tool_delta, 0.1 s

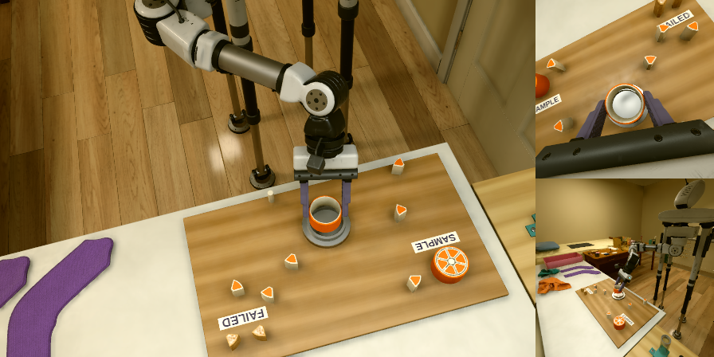R 36 879 458, -1 85 -52, -100 -1 1, 61. Camera 963, -7 85 52, 100 8 0

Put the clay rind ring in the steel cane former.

R491496509501500499498
